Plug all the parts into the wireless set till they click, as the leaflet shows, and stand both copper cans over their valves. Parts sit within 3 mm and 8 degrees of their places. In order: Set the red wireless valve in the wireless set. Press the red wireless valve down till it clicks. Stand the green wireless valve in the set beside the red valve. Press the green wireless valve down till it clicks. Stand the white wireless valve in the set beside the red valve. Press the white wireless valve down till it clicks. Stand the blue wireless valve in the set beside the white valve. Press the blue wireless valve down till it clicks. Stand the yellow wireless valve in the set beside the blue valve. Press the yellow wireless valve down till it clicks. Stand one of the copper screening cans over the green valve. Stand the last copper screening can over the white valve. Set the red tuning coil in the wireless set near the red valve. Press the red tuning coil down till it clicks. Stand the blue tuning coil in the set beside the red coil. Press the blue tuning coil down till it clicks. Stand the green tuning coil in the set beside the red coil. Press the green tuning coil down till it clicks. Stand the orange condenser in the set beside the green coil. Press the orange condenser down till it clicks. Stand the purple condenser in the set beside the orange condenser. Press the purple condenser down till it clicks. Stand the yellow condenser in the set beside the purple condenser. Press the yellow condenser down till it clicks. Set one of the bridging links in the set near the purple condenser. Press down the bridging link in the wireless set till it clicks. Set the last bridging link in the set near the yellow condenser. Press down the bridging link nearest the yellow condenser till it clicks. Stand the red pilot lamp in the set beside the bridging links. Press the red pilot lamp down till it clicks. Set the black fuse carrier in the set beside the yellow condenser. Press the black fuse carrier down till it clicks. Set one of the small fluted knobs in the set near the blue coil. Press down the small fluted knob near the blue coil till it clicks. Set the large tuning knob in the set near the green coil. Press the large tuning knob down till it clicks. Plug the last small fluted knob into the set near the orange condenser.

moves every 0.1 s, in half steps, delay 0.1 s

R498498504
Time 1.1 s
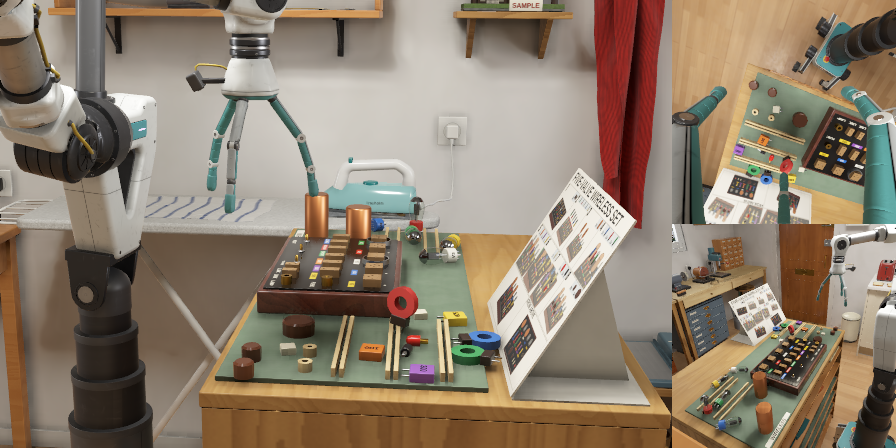C514 R468569578500600500524500597175t500404700i583548700m417548700e390487536

B499504501
B497514505
B494527511
B491540516
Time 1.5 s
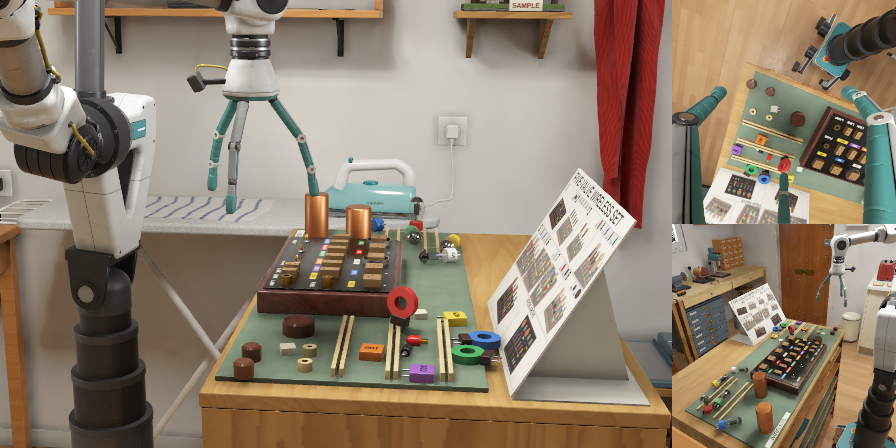C514 R469569581500600501523499597175t500404700i583548700m417548700e391487538

B488551519
B486558521
B486560523
B486558523
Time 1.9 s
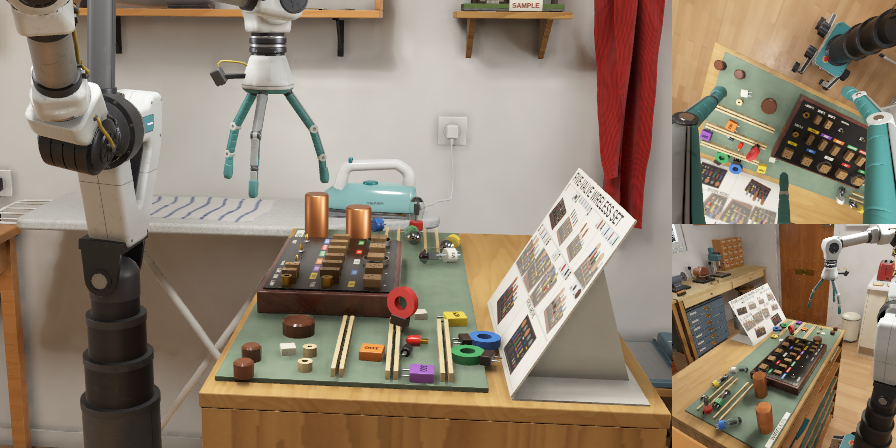C514 R473569611500600500517500599175t500404700i583548700m417548700e399486561

B487554522
B488547519
B491537515
R497500490 B494525511
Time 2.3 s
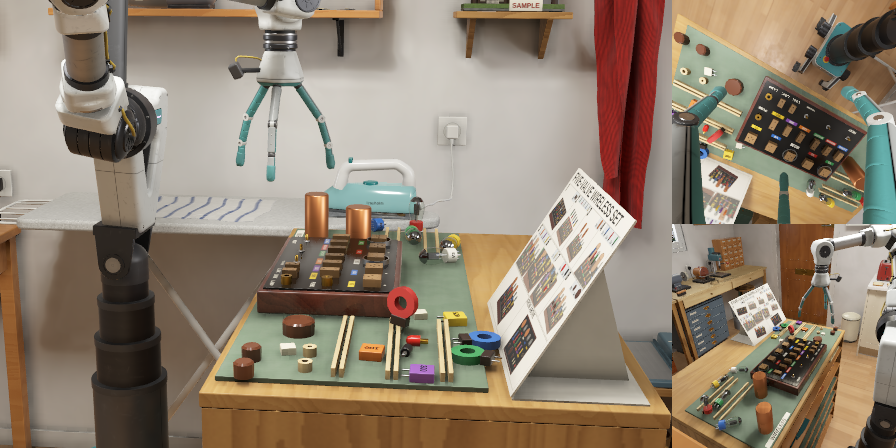C514 R476568641500600500511500599175t500404700i583548700m417548700e404487585

B497513506
hold
hold
hold
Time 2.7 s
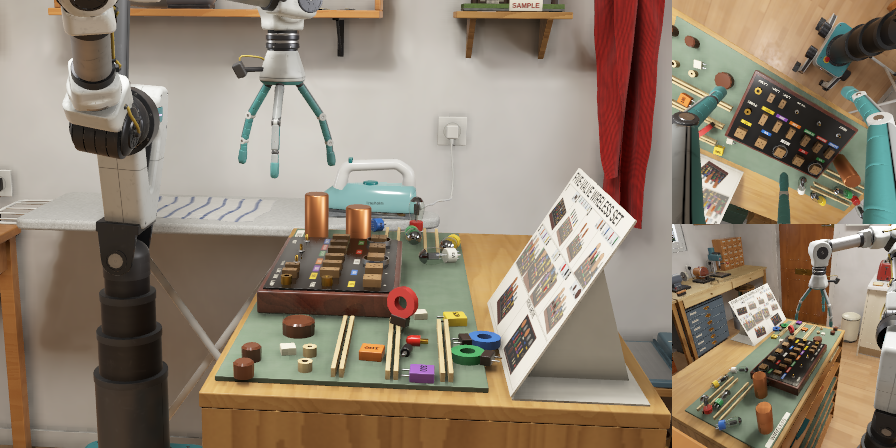C514 R476569646500600500509500600175t500404700i583548700m417548700e405488591

hold
hold
hold
hold
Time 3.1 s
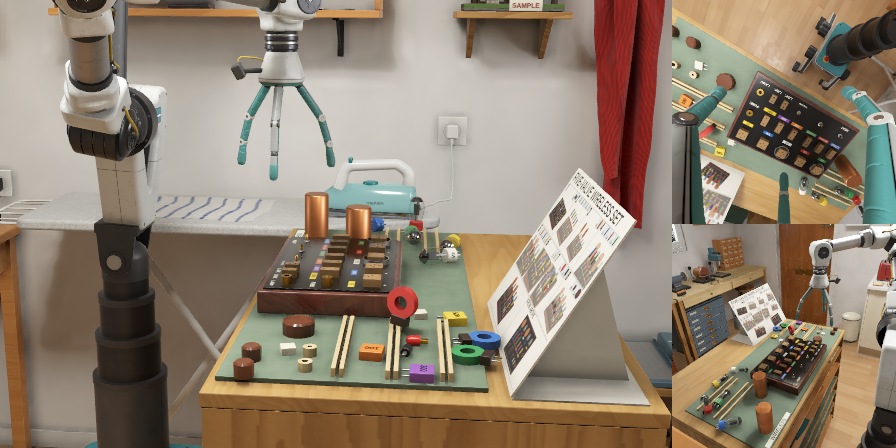C514 R476569645500600500510500600175t500404700i583548700m417548700e405488591

hold
hold
hold
hold
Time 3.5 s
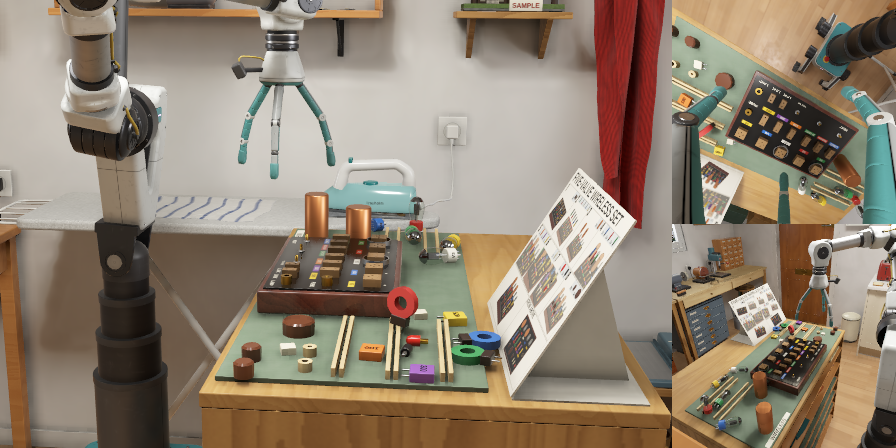C514 R476569646500600500509500600175t500404700i583548700m417548700e405487592

hold
R500496497500496497500
R504494492503494493500e484514484
R508494484505490489500e476520478
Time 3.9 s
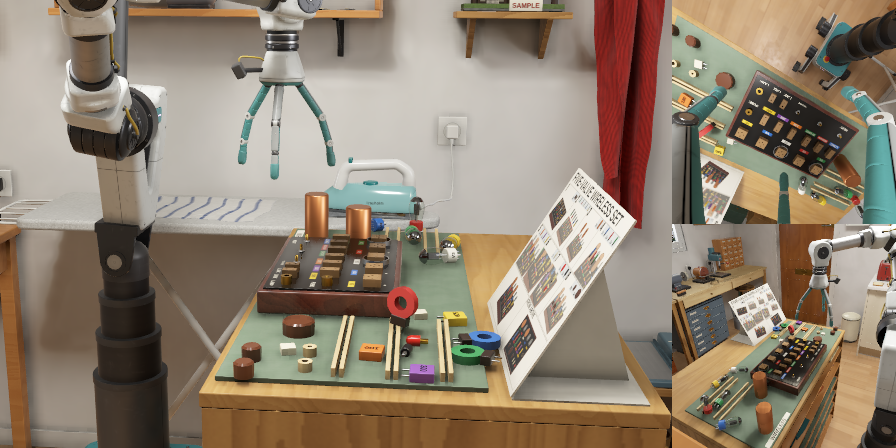C514 R477569645501600500508500600175t500404700i583548700m417548700e405487592

R512492479508486487500e467524472
R514492475508480484500e461530466
R518492467508476480500e456540460
R520492463508472474500e451550456
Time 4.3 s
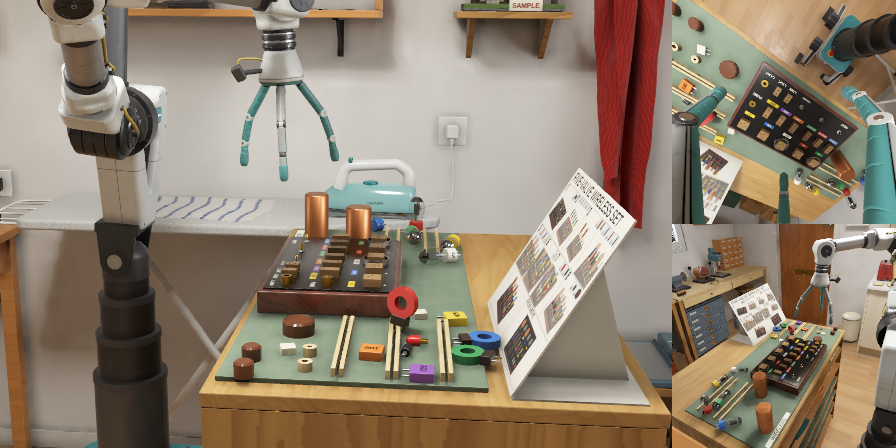C514 R479568642508600505500495600175t500404700i583548700m417548700e401490589

R524490461509468471500e446558453
R527492458508464467500e445566451
R530492459508460463500e445578448
R534494461505456459500e447588447
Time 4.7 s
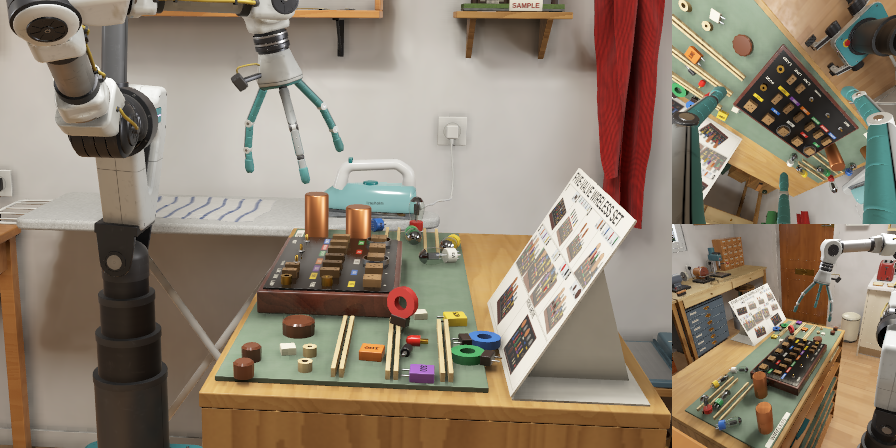C514 R484566635522597513481491598175t500404700i583548700m417548700e393498582

R539494465504452455500e453600445
R544496468501448450500e460610448
R548496478497444445500e468620449
R552496490492440441500e480628452
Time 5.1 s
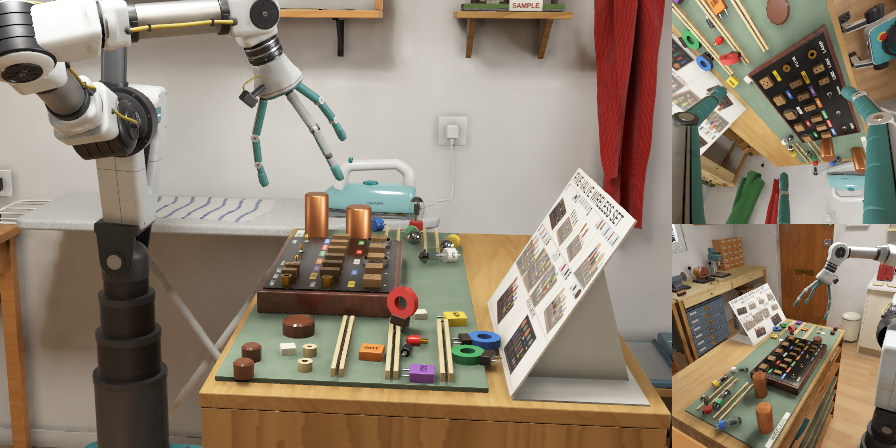C514 R492565629541588524453497588175t500404700i583548700m417548700e385512574

R558494502486438436500e496638456
R564492518482436431500e512644462
R569488534477434428500
R570482553473432425500
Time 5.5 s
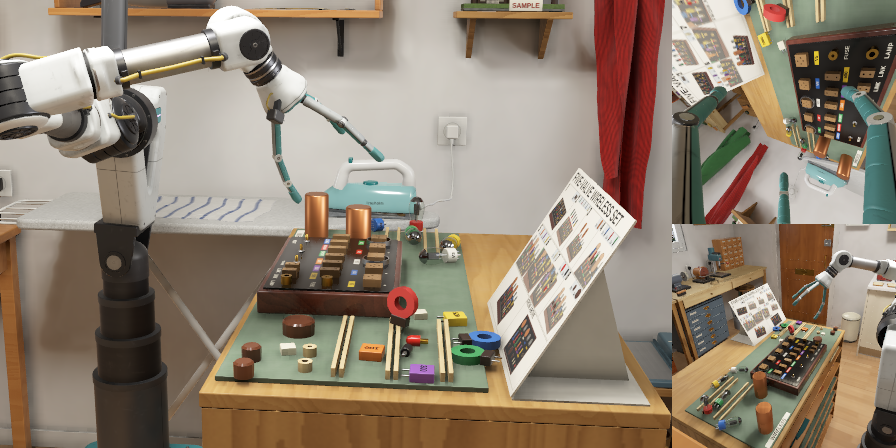C514 R503564630559572536429524567175t500404700i583548700m417548700e383532567

R572478569468432425500e570638484
R574476585462432424500e588624496
R570472600458434424500e601602506
R565470614453434425500e607576514
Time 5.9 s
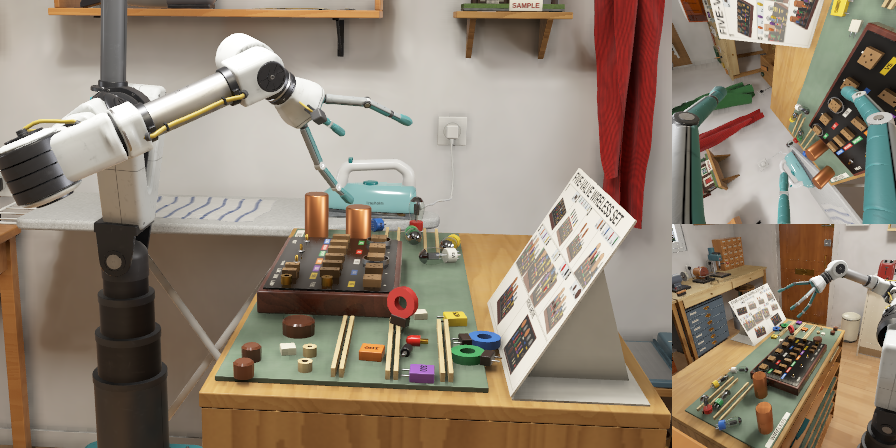C514 R515560640568553550429563530175t500404700i583548700m417548700e394556564

R556470625450436427500e612556523
R547470634444436429500e620540529
R540472644441436429500e626524538
R534472653437434430500e629508542
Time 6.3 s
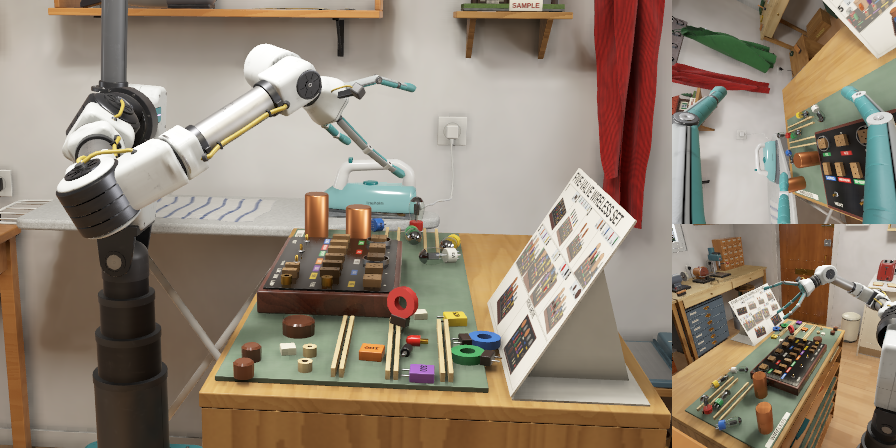C514 R524556661567542561457589486175t500404700i583548700m417548700e413567567

R525470662436434428500e635492553
R516470666432434426500e631474558
R507470667431436424500e627460566
R497472667428436424500e616442569
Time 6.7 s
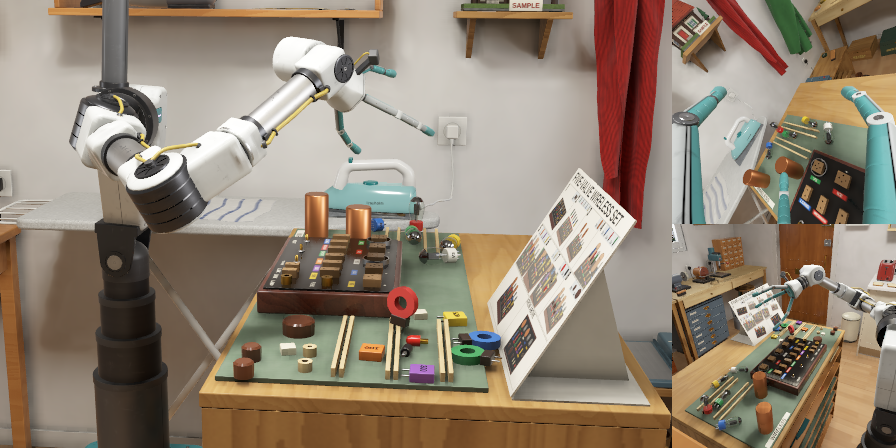C514 R528551686559541570505584446175t500404700i583548700m417548700e436567575

R490476665428438424500e607428573
R484480659428440424500e597418576
R480486650428442424500e586410581
R476492638427444427500e574408582
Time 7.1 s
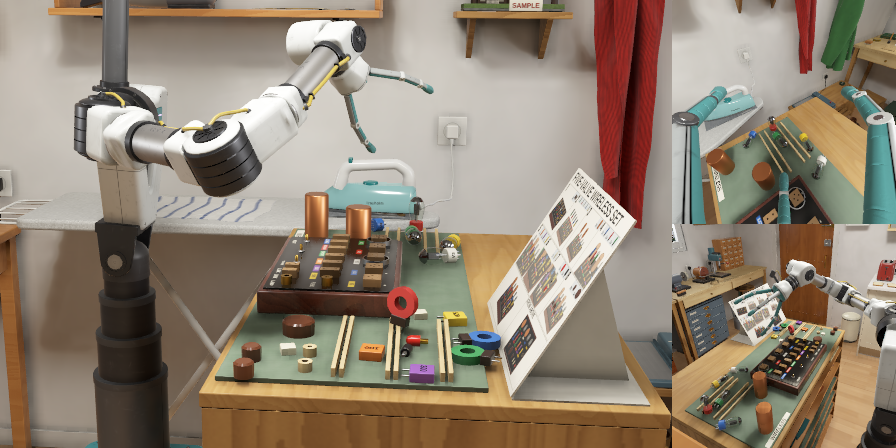C514 R527548713552547571556544430175t500404700i583548700m417548700e456556588

R475496626429446428500e560404580
R474502615430448430500e548404581
R478506602430452434500e537402579
R481508590434456439500e527404575
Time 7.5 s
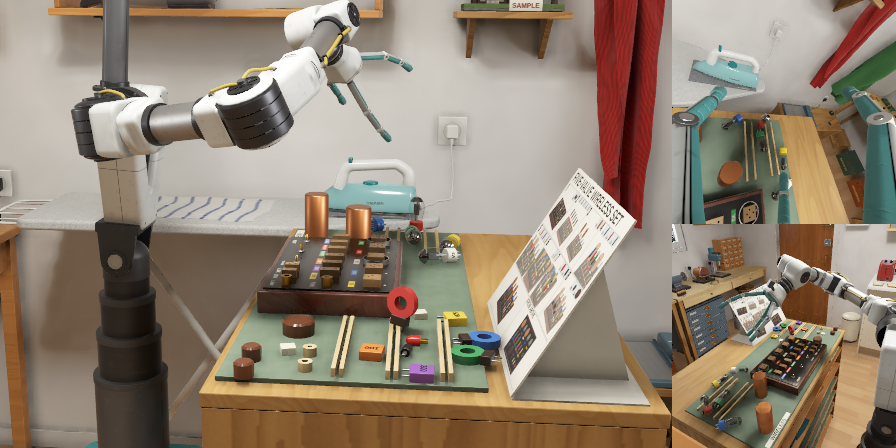C514 R524549733552554567583489445175t500404700i583548700m417548700e467540602

R483510579437460444500e521414574
R485510568441462449500e512418568
R487510557446466453500e506426563
R491510546450470457500e500432554
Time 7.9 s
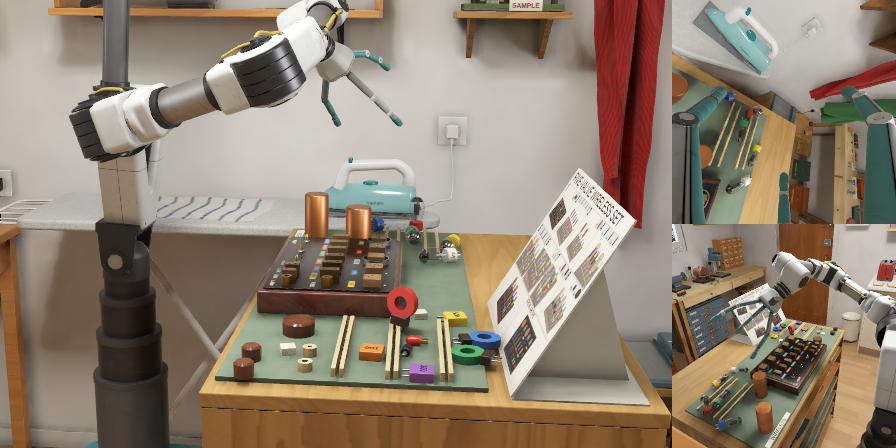C514 R522551745555559559582448475175t500404700i583548700m417548700e472525615

R494508536455476461500e496440550
R497506530461480466500e494448544
R496506525466482473500e496460535
R497504520473486480500e497472527
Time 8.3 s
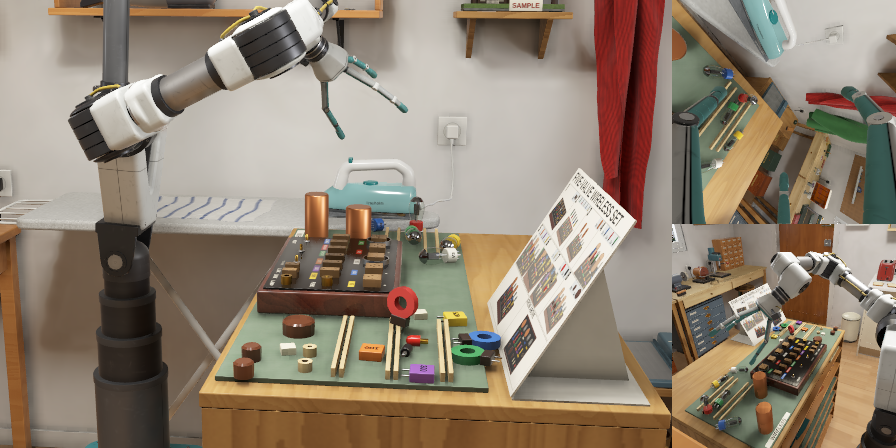C514 R522552750560561552570429502175t500404700i583548700m417548700e472514624

R498502514479490485500e497478520
R500502510487494489500e495484511
Re497492502
hold
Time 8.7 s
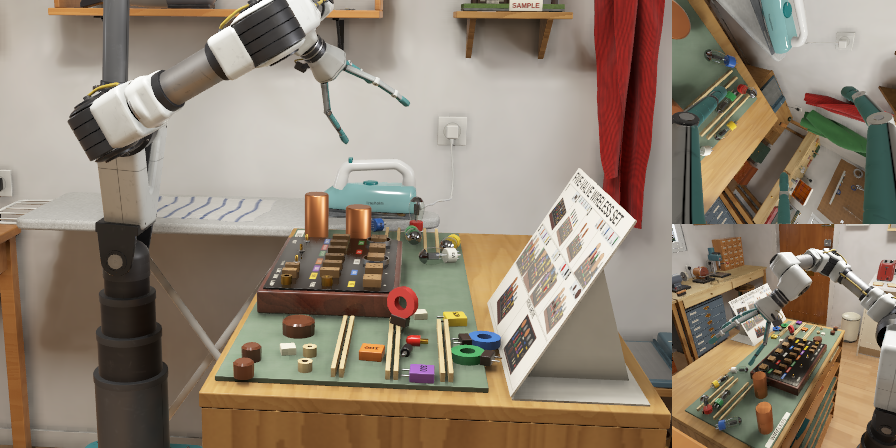C514 R522553752563561548564424514175t500404700i583548700m417548700e471509628

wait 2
R497498502
R495498504
R495496506
R495496506
hold
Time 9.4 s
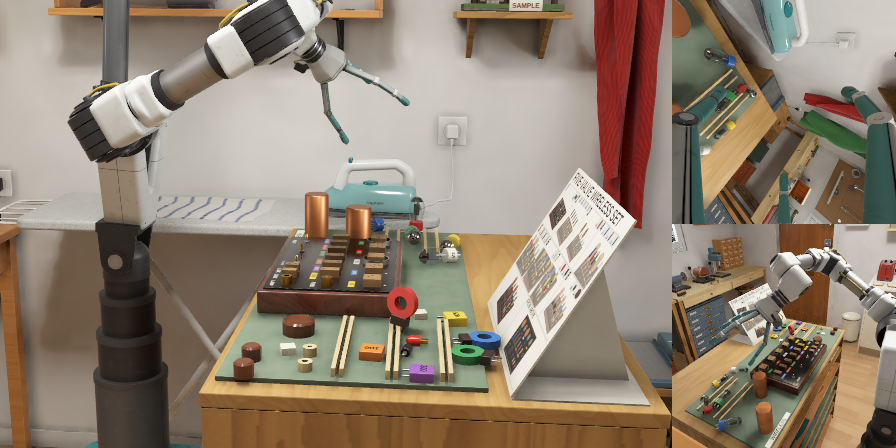C514 R522553752563561548563424514175t500404700i583548700m417548700e471508629

hold
hold
R497482502
R498468504498500501500
R502468506497502500500
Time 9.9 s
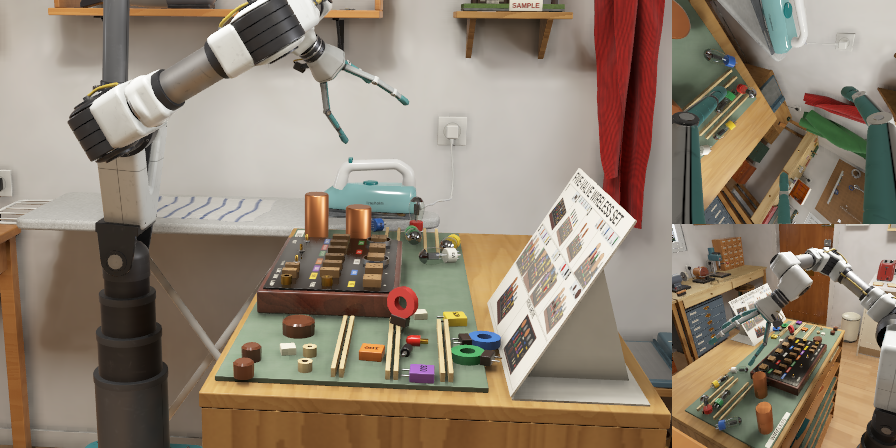C514 R521553752563561548563424514175t500404700i583548700m417548700e471508629

R507484510496502501500
R514518517494504502500
R522550521491506501500
R531586529490510503500
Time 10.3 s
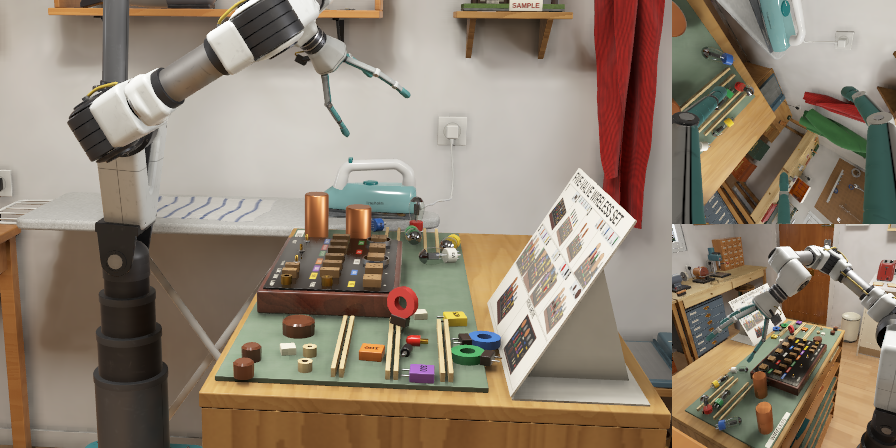C514 R523550753563562546564425515175t500404700i583548700m417548700e471506631

R536614533485514503500
R540634538481516504500
R542646538478518504500
R544648540478518504500
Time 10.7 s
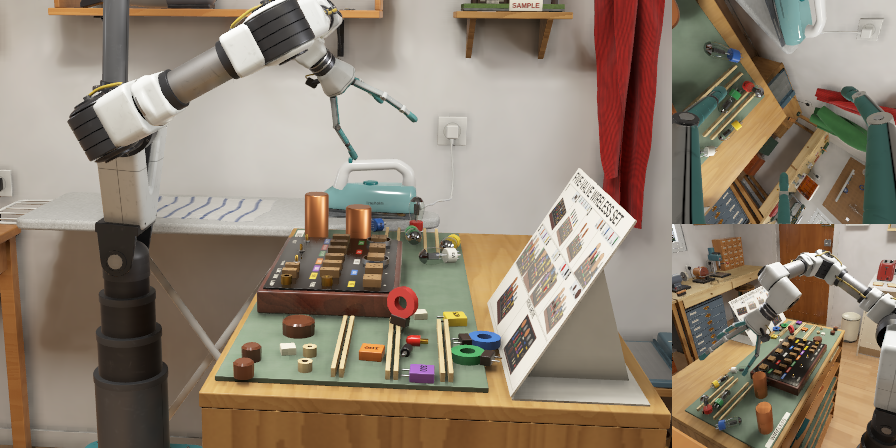C514 R529566757564567537567427516175t500404700i583548700m417548700e476510642

R542648538480518502500
R542640534482516503500
R538628529484514502500
R531604522
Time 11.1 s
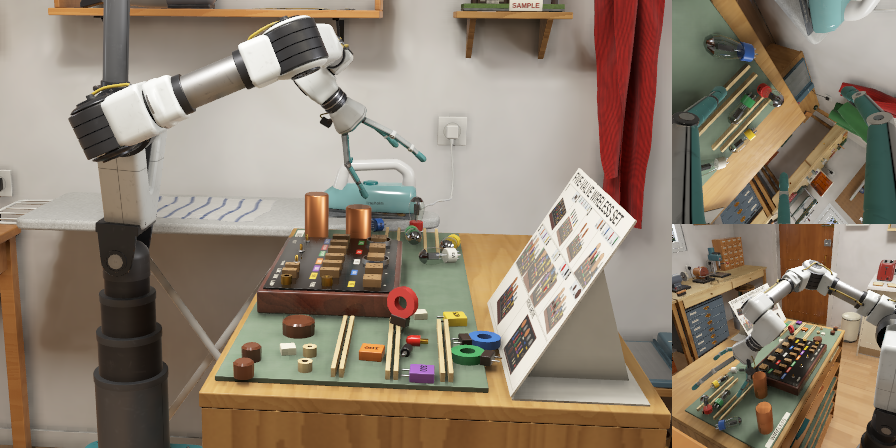C514 R536591762566572523570431518175t500404700i583548700m417548700e481518659

R523576515
R513544508497502500500
hold
hold
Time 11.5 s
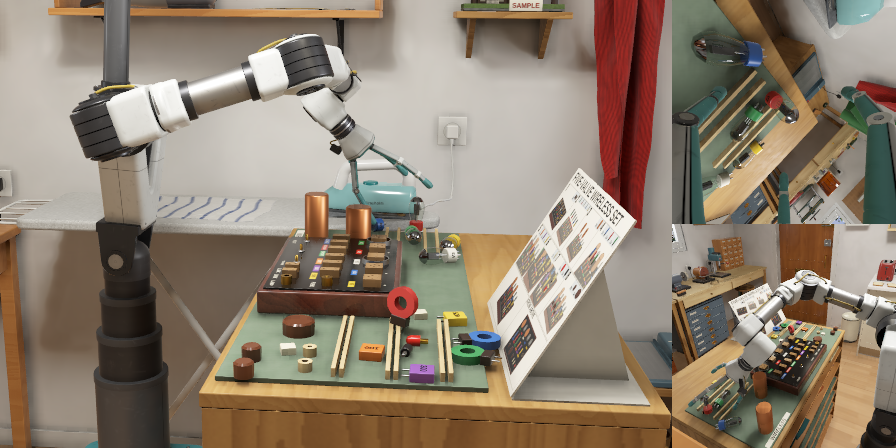C514 R541606764566573517571432518175t500404700i583548700m417548700e484525668

hold
hold
Rt500509500i492496500m508496500
Rt500525505i477487506m523487506
Rt500536507i469482507m531482507
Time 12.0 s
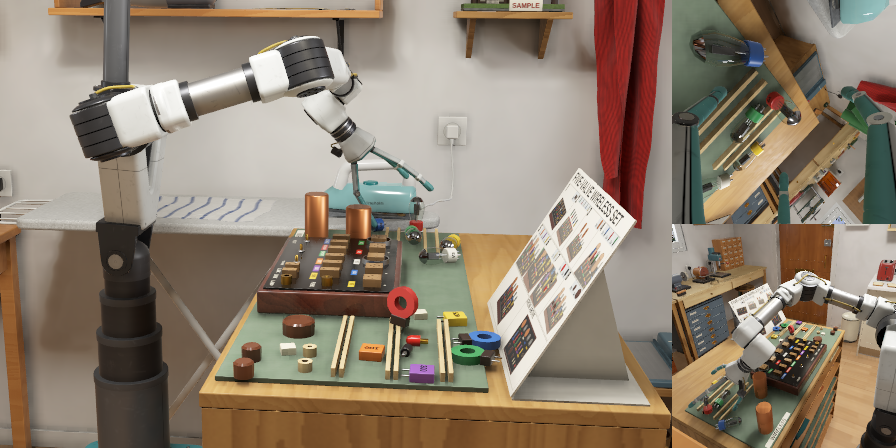C514 R541606764566573516571432518175t500406700i581547700m419547700e484526668

Rt500536504i470482504m530482504
Rt500536501i480488501m520488501
Rt500535498i487492498m513492498
Rt500535495i489494497m511494497
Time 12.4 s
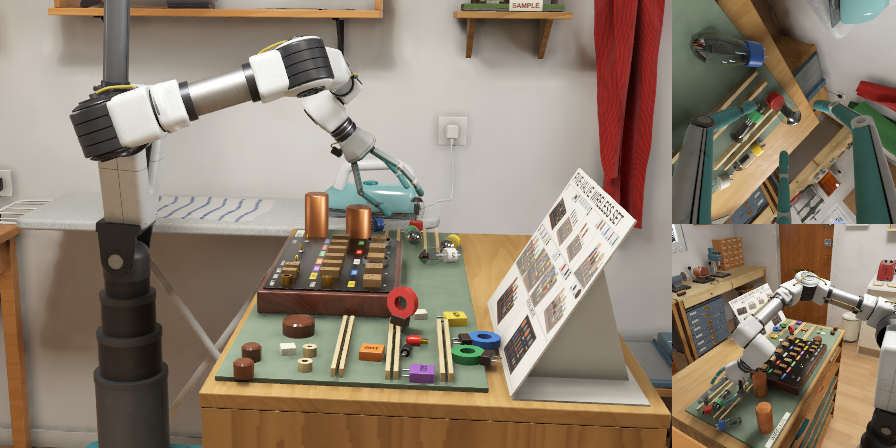C514 R541606764566573516571432518090t500451706i546526705m454526706e484526668

Rt500534492i490494496m510494496
Rt500533489i490495496m510495496
Rt500531487i493496497m507496497
Rt500530484
